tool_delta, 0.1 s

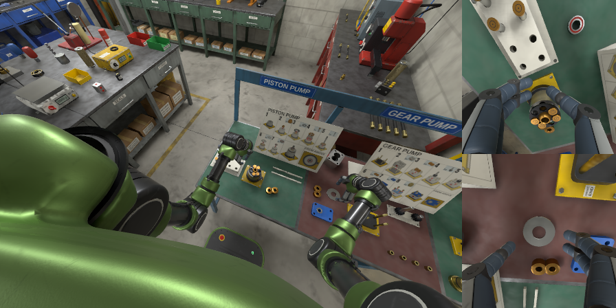R 591 819 276, 0 100 0, -24 1 -97, 76, tips 0 -47 145, 12 47 147, -12 46 147. L 72 769 445, 2 100 -3, 81 0 58, 21, tips 0 20 145, 12 -19 146, -12 -18 147. Base. Camera 1700, 0 85 53, 100 0 0

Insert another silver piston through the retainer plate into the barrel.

R500499501500500500501t500500500i500500500m500500500 L552452509500501492501t500500500i500499500m500499501
